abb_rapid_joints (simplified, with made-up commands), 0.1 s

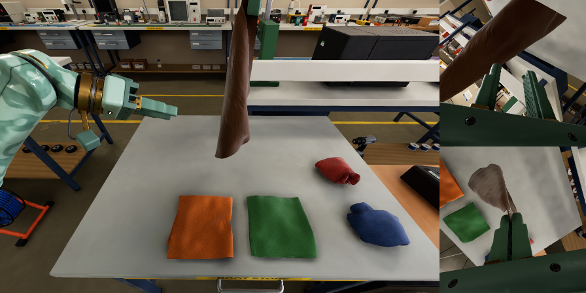R joints 143 6 -91 52 159 -136 25, 565 -59 1250, 27 0 -96, 93 -26 26, 2. L joints 66 46 -30 119 112 -80 -123, 522 115 1068, 36 -80 -48, 55 60 -58, 30. Torso joints 230. Base. Head 0 43. Camera 197 0 1268, 73 0 -68, 0 -100 0
T_ROB_R: MoveAbsJ [143.2,6.0,-90.6,52.0,159.5,-135.7,24.6], v10, fine, tool0;
T_ROB_R: g_MoveTo 2.0;
T_ROB_L: MoveAbsJ [66.3,46.3,-30.0,119.5,112.1,-80.0,-122.8], v10, fine, tool0;
T_ROB_L: g_MoveTo 29.8;
Set_torso [229.8];
Set_base [0.0,0.0,0.0];
Set_head [0.0,43.1];

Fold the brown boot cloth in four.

T_ROB_R: MoveAbsJ [144.1,6.5,-92.3,52.9,159.4,-133.4,30.0], v80, fine, tool0;
T_ROB_R: g_MoveTo 0.0;
T_ROB_L: MoveAbsJ [67.2,46.9,-31.0,119.7,111.5,-78.5,-114.1], v40, fine, tool0;
Set_base [0.0,0.1,0.0];
